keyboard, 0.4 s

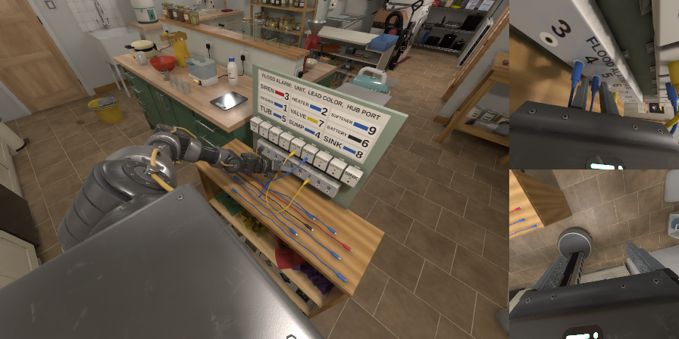R 510 304 -136, 0 100 0, 67 0 -74, 110. L 147 655 605, 86 45 24, 51 -71 -49, 21. Base. Head 48 47. Camera 746, 0 73 68, 100 0 0

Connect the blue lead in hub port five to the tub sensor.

L> a34 r19 s10 x2
